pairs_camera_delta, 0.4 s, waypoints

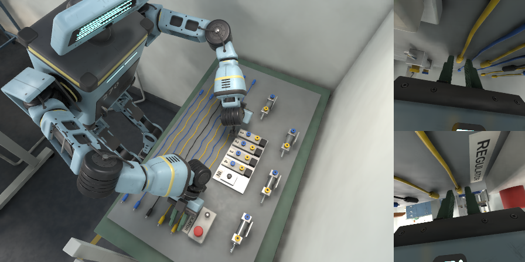R -72 325 863, -36 90 23, 87 41 -28, 23. L 208 -96 1115, 37 -21 90, -87 -43 26, 23. Base. Camera 939, -1 -52 -86

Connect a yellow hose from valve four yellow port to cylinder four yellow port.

R: position x=-1 y=+5 z=+5 rotation rx=+0.1 ry=+0.0 rz=+0.0 | L: position x=+1 y=+2 z=+7 rotation rx=-0.1 ry=+0.0 rz=+0.1 | base forward=+0 left=+0 turn_left=+0.0
